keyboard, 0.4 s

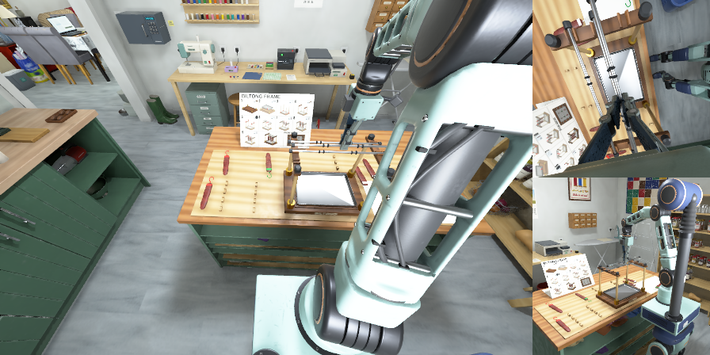R 272 395 490, 1 100 1, -4 1 -100, 6. Base. Camera 718, 0 76 65, 100 0 0

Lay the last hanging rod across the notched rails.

> a6 f10 s39 q1 x6
